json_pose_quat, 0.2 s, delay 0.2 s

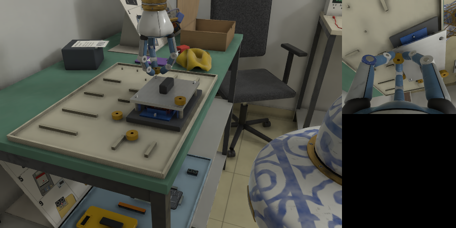R 425 -327 944, 0 0 -100, -38 92 0, 20, tips 0 -18 146, 14 9 146, -16 10 146. Base. Camera 326 355 1208, 8 -86 -51, -100 -9 -1
{"arm": {"position": [0.425, -0.327, 0.944], "rotation": [0.002, 0.195, -0.981, 0.002], "gripper": 0.020, "thumb": [0.000, -0.018, 0.146], "index": [0.014, 0.009, 0.146], "middle": [-0.016, 0.010, 0.146]}, "base": [0.000, 0.000, 0.000]}

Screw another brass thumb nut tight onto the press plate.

{"arm": {"position": [0.425, -0.327, 0.933], "gripper": 0.005, "thumb": [0.000, -0.005, 0.140], "index": [-0.001, -0.001, 0.136], "middle": [0.002, -0.001, 0.136]}}
